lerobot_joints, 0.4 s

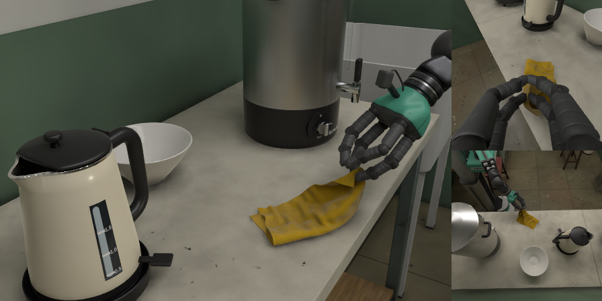R joints 65 16 16 34 -51 43, 429 -557 108, 66 -38 -65, -50 -87 0, 0, tips 18 -3 147, 18 6 148, -18 7 148, -18 -6 149. Torso joints 739. Camera 1111 -345 479, -74 -51 -44, -55 83 -3
{"j1.pos": 64.9, "j2.pos": 15.8, "j3.pos": 15.8, "j4.pos": 33.6, "j5.pos": -51.5, "j6.pos": 43.1, "grip.pos": 0, "thumb_x.pos": 18.3, "thumb_y.pos": -3.1, "thumb_z.pos": 146.6, "index_x.pos": 18.4, "index_y.pos": 6.1, "index_z.pos": 147.9, "middle_x.pos": -18.4, "middle_y.pos": 7.2, "middle_z.pos": 147.8, "ring_x.pos": -18.4, "ring_y.pos": -6.1, "ring_z.pos": 148.8, "t1.pos": 738.7}

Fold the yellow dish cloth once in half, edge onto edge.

{"j1.pos": 64.8, "j2.pos": 26.0, "j3.pos": 25.9, "j4.pos": 28.6, "j5.pos": -55.3, "j6.pos": 46.2, "grip.pos": 0, "thumb_x.pos": 18.3, "thumb_y.pos": 22.4, "thumb_z.pos": 130.5, "index_x.pos": 18.4, "index_y.pos": -32.5, "index_z.pos": 120.3, "middle_x.pos": -18.4, "middle_y.pos": -32.7, "middle_z.pos": 120.1, "ring_x.pos": -18.4, "ring_y.pos": 35.2, "ring_z.pos": 118.6, "t1.pos": 738.3}
